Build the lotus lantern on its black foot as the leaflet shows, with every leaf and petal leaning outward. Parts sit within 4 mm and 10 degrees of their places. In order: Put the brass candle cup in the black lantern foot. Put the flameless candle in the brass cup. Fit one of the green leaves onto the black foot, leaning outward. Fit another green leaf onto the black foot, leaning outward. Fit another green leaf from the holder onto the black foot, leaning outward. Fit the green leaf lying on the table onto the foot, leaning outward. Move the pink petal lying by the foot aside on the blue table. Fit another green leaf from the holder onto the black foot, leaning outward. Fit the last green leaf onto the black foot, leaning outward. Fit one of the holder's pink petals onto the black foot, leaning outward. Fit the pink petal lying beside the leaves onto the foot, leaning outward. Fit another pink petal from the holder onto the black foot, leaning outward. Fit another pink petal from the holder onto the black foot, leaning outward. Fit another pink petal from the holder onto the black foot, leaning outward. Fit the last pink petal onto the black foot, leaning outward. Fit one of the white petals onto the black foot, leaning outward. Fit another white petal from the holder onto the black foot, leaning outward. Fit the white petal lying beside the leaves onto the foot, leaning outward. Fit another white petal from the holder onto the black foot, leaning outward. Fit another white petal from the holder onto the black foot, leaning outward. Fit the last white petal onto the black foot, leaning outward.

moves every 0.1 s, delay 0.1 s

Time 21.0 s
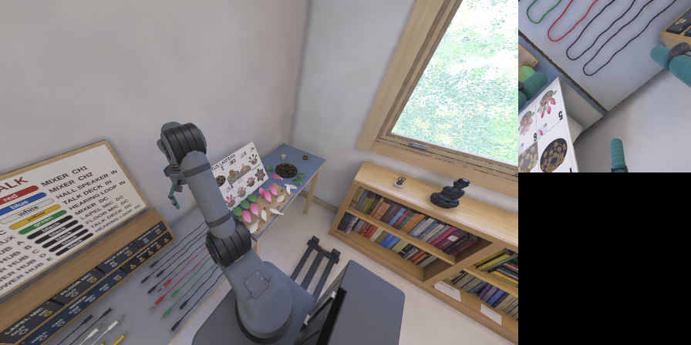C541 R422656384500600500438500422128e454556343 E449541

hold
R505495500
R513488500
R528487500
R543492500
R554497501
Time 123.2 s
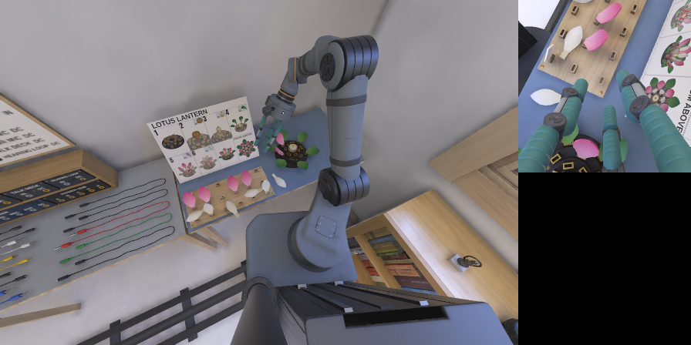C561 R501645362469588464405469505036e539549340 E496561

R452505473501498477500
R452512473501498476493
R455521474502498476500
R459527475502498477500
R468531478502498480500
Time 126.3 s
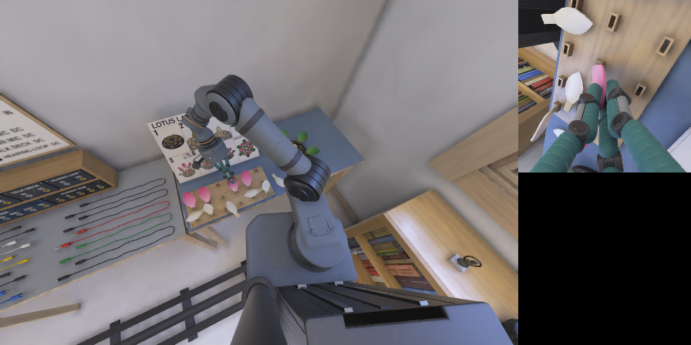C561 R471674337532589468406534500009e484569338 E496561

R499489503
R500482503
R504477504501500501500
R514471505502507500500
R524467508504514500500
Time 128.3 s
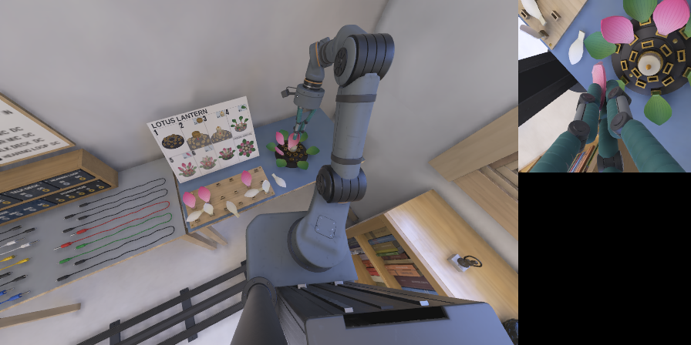C561 R545645377486594468467526591008e557552347 E496561

R538529533497521500500
R530530528497519500500
R522530522498515500500
R513525515500508500500
R505519508501503500500
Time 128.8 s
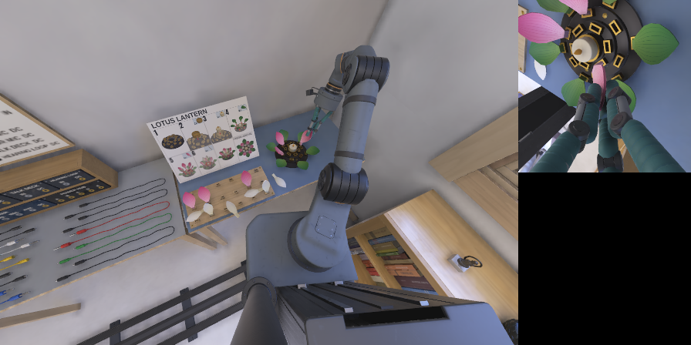C561 R563660392473591469500533595008e572570362 E496561

R500511504
hold
hold
hold
hold
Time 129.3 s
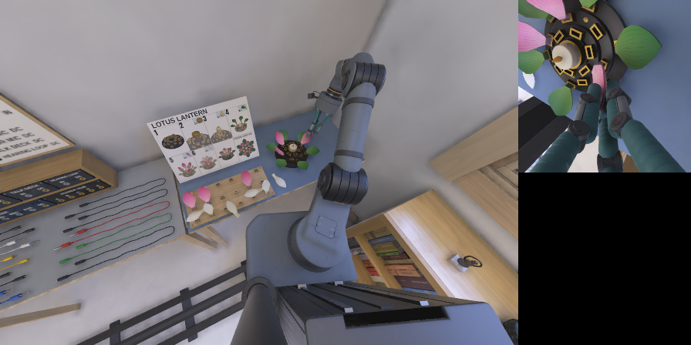C561 R565665395472591470503532595008e573574364 E496561

R501503498
R503506496499501500500
R503506497
R501504499
R500504500
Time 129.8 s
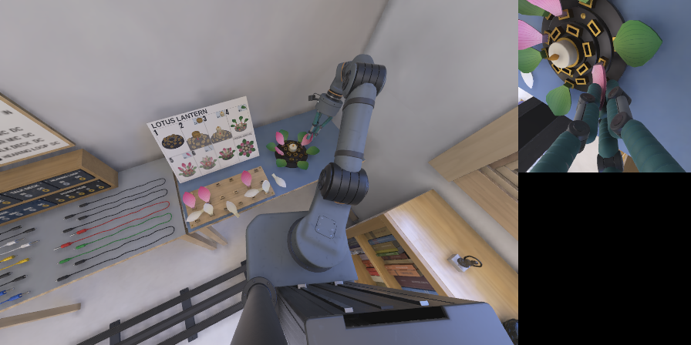C561 R566667394472591470504533594008e574575364 E496561

R499505500
hold
hold
hold
R501503500500501502500
R502506500499501503513
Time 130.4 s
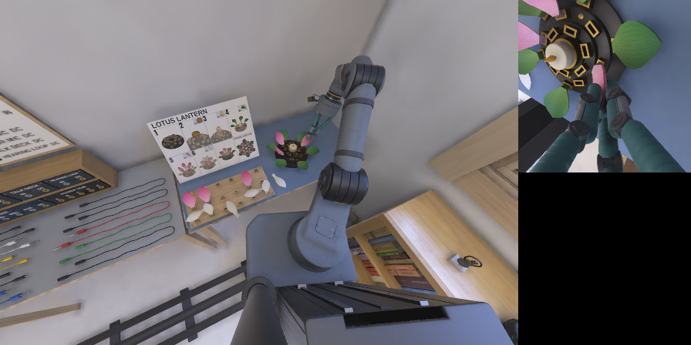C561 R566669394472591470504533594008e574575365 E496561

hold
R500502500
hold
R500500500
hold
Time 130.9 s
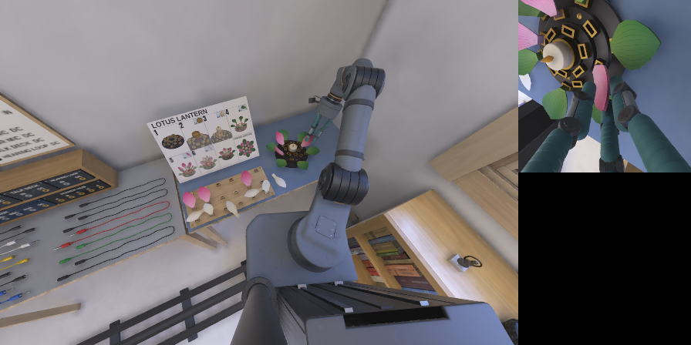C561 R566670394470590469504534594022e576578365 E496561

hold
hold
R502494502
R504487505
R507480507
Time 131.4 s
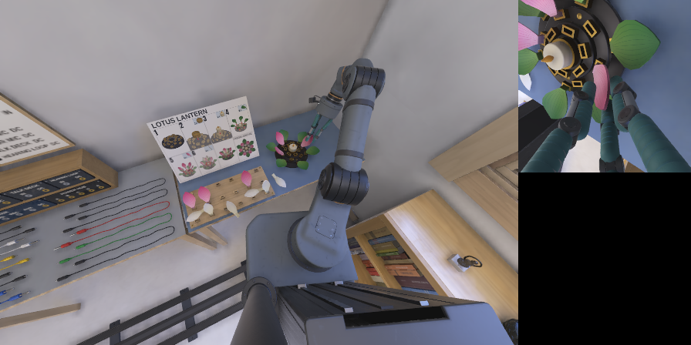C561 R566670394470590469504534594022e576577365 E496561

R506476506500499500500
R492475499503490499500
R474478490505481499500
R458486480505475498500e466467484
R450494474505472497500e460469481
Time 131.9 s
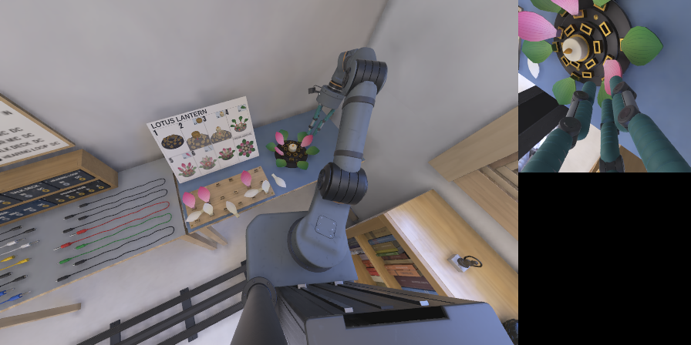C561 R563658394475592469491529595022e571570362 E496561

R447498472504472497500
R445499471503473498500
R444501471501474499500
R445502470500475498500
R446502470499475498500
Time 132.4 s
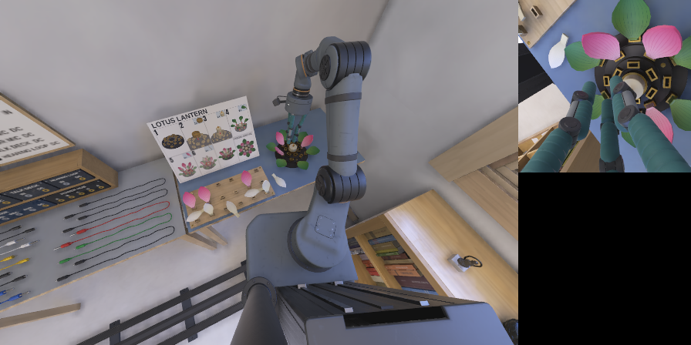C561 R535656379495595469446524580022e548557352 E496561

R446502471499475498503
R446503471498475499500
R446504470496475499500
R446505469495474498500
R448507471495474498500
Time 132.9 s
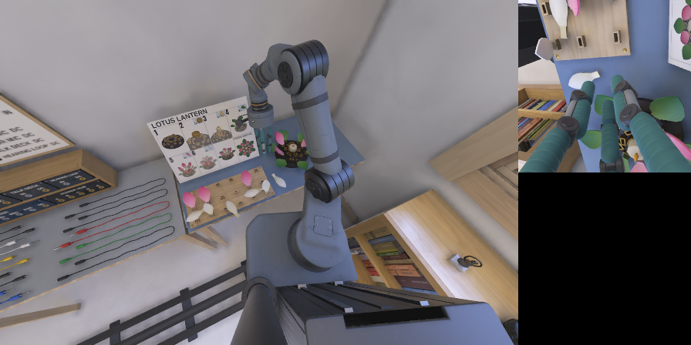C561 R505658363514594468416528546025e522555346 E496561

R455508472494475499500
R464510475494478499500
R477512481495484499500
R488512487497491500500
R496508494
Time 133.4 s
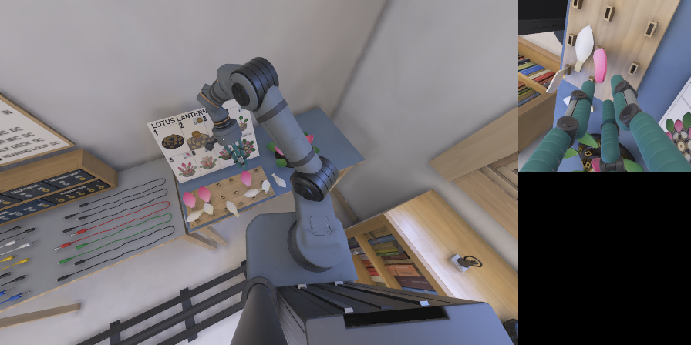C561 R484663349531590469406534503024e498562341 E496561

R500503498499499501500
R500500500
R499500501500500500500
hold
R501501499
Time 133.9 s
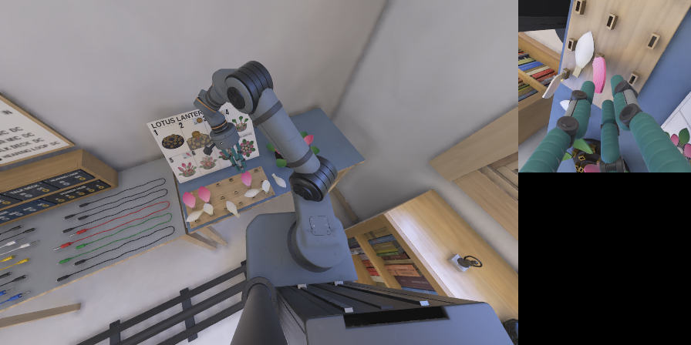C561 R482665347532589469406534499025e496563341 E496561

R504510496
R507520494501501499500
R508522493
R507518494e504508500
R504510497e504505500
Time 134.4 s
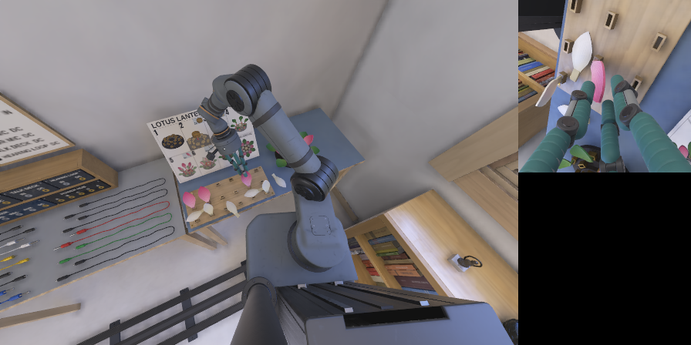C561 R485672345533589469406535501025e495566341 E496561

hold
hold
R500500500500500500476
hold
hold
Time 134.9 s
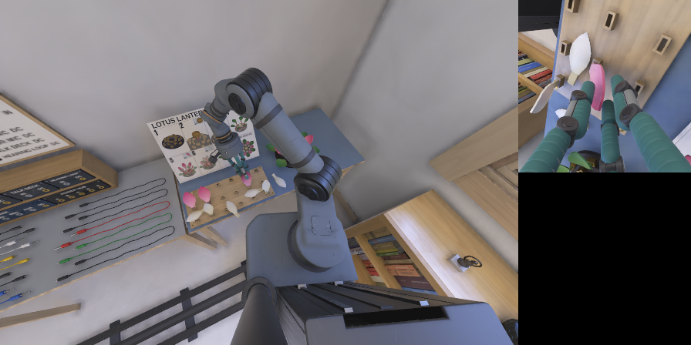C561 R486674344533589469406535501023e496567341 E496561

hold
R499500500
hold
hold
hold
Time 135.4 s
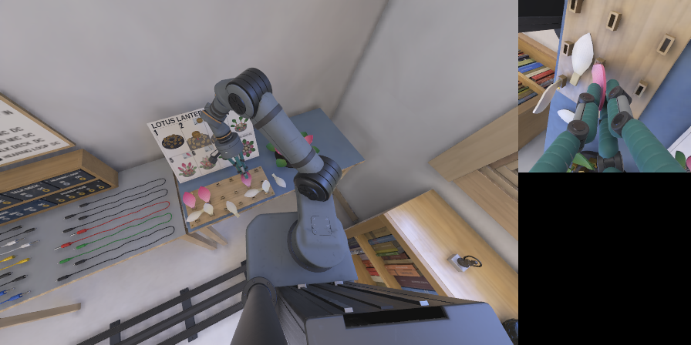C561 R486674344533589468406535501009e495567342 E496561

hold
hold
R499495503
R499489503
R501482504501501501500
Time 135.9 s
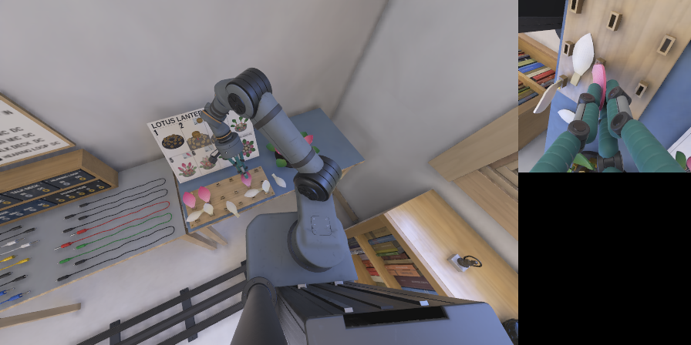C561 R486673344533589468406535501009e496566341 E496561

R504479506503504501500
R513480506507513500500
R522482508511524500500
R532484511513533500500
R538486513513538501500
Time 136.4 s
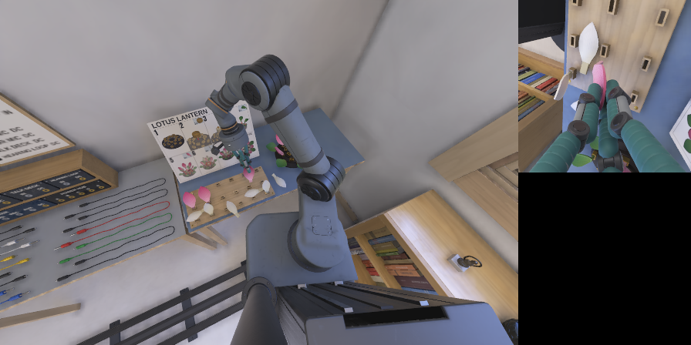C561 R492664347526592472408533523009e507557338 E496561

R540489514512539502500
R542491514511539502500
R543492514509540503500
R543494515507540504500
R544496515505540504500
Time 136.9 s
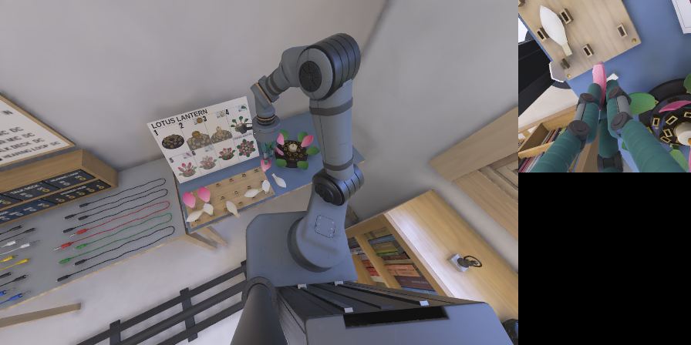C561 R513658354504598482449518584009e536546332 E496561

R544497515504539505500
R543499515502539507500
R543500515500539508500
R544502516499540508500
R543504515497540509500
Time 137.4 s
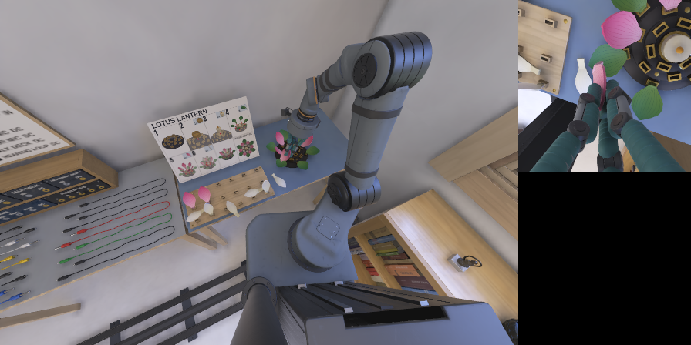C561 R539657364480598493527512596009e564543327 E496561

R541506514496539510500
R539508514494539511500e539512504
R532511512493535511500
R525513509494528510500
R515515506496517506500
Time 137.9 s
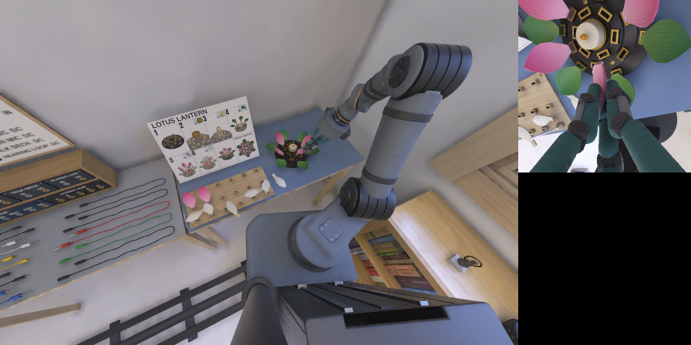C561 R558660370462592503575530559008e579548330 E496561

R507515503498508502500
R503509501
R501503500
hold
hold
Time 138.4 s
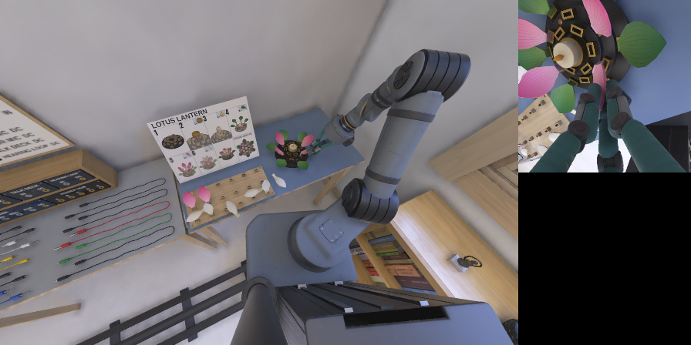C561 R563666372457590506582536544009e585552333 E496561

R501501499501501500500
R501503497501501499500
R501503497
R500504499
R500505500
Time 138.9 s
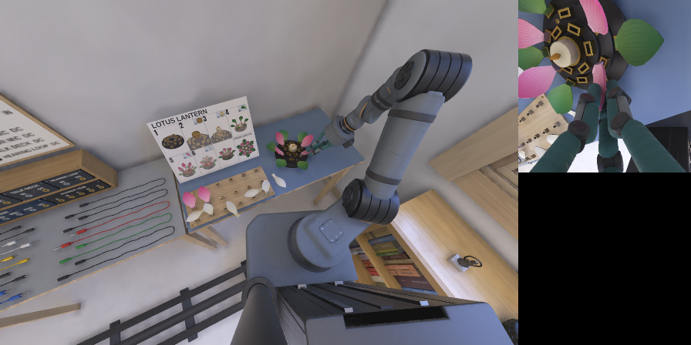C561 R563667371458591507583535544009e585552333 E496561

R500505500
hold
hold
hold
R500503500500500501500
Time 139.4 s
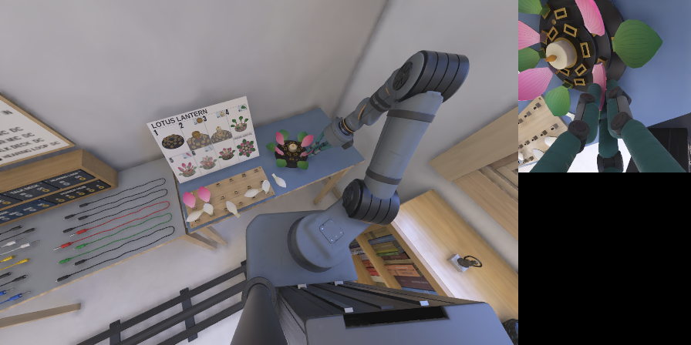C561 R563669371458591507583535544009e586553334 E496561

R501506500501500502513
R501505499501500502500
hold
hold
hold
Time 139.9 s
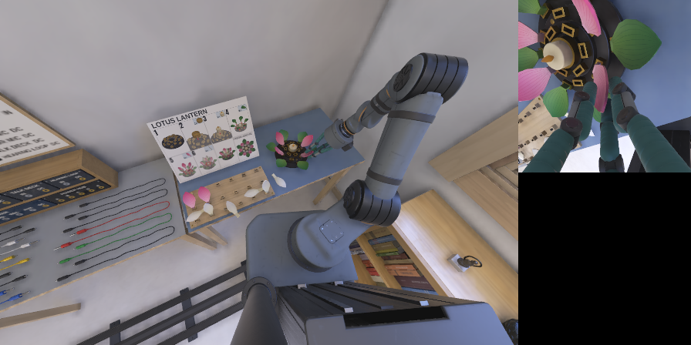C561 R563670371456590508582536544022e587554334 E496561

hold
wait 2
R504493500
R508484499
R511474497
R509467495
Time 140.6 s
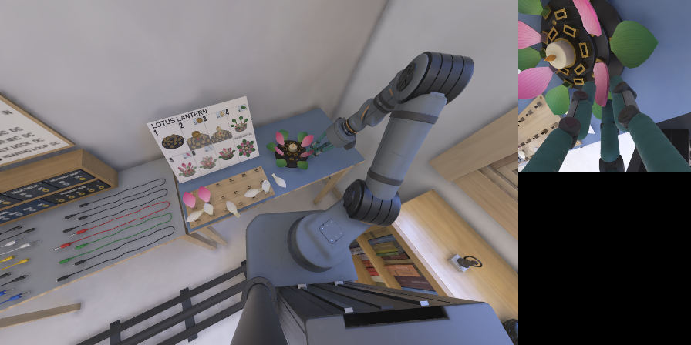C561 R565667371457590508582536544022e587552332 E496561

R492461489
R472457483499500500505
R456459478
R448464475500499501512
R445471474501496500500
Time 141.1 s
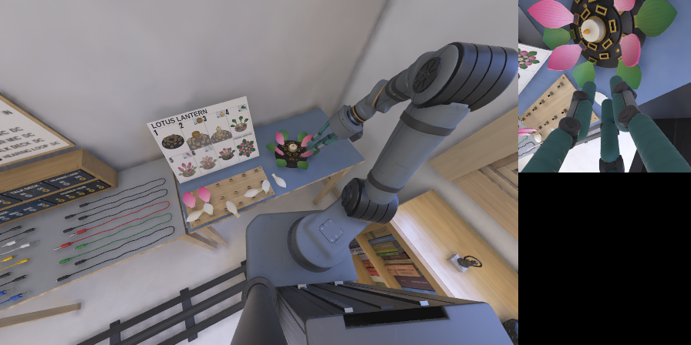C561 R554644363457590509583535544022e576539309 E496561

R444476474504491499518e481492461
R443482474508484498500e492496464
R444485474512477497522e501499471
R448489476514475496500e506500481
R452493478514474496514e507500491
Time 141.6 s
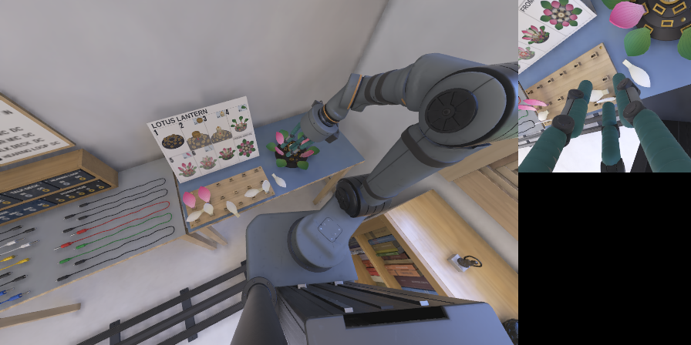C561 R527634351459591512573524564035e571536293 E496561

R453495479515473495500e503500501
R452497479516472494505e497500507
R450500478516470493500e488500512
R450502477516468492504e479501514
R456504480515471493500
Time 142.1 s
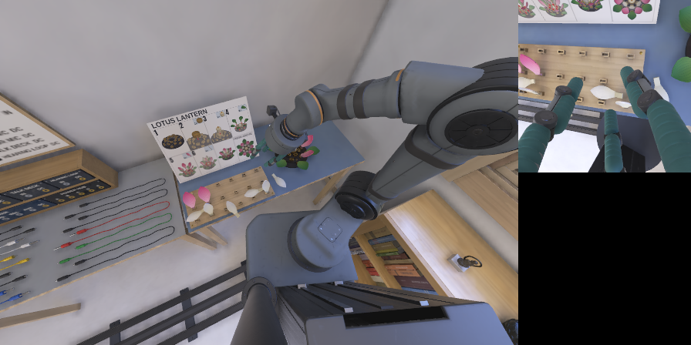C561 R502632339463591519532493595054e570536294 E496561

R462505483513475494504
R465506484512475493500
R464508484513474491505
R459511483515471490500
R455513481516467488505
